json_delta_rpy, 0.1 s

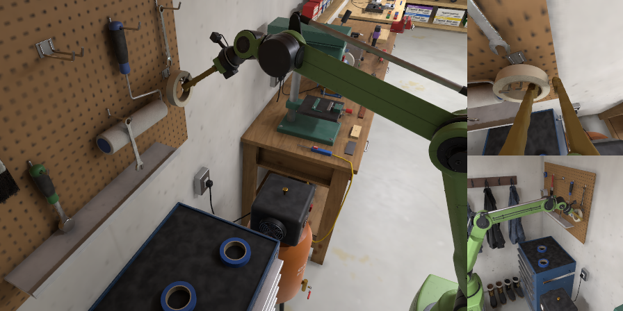R 1017 -134 1515, 79 5 -61, 0 -100 -7, 32. Camera 474 667 2001, 34 -70 -63, -90 -44 0

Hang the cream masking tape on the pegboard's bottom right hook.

{"arm": {"position": {"x": -5.5, "y": -1.2, "z": 0.1}}}
